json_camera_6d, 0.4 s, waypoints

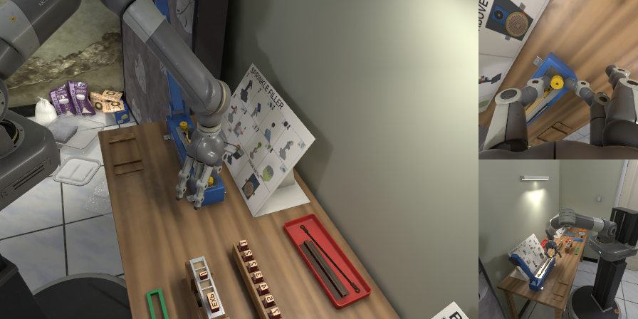R -89 55 1088, -6 74 67, -52 55 -65, 26, tips 0 -27 175, 30 95 176, 0 23 177, -30 95 177. Base. Camera 868, 6 -74 -67
{"arm": {"position": [-0.089, 0.055, 1.088], "rotation": [0.850, 0.389, -0.355, -0.523, 0.546, -0.654], "gripper": 0.026, "thumb": [0.000, -0.027, 0.175], "index": [0.030, 0.095, 0.176], "middle": [0.000, 0.023, 0.177], "ring": [-0.030, 0.095, 0.177]}, "base": [0.000, 0.000, 0.000]}

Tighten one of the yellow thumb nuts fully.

{"arm": {"position": [-0.088, 0.054, 1.088], "rotation": [0.933, 0.279, -0.226, -0.354, 0.610, -0.709], "gripper": 0.029, "thumb": [0.000, -0.027, 0.176], "index": [0.030, 0.113, 0.166], "middle": [0.000, 0.025, 0.178], "ring": [-0.030, 0.113, 0.166]}, "base": [0.000, 0.000, 0.000]}
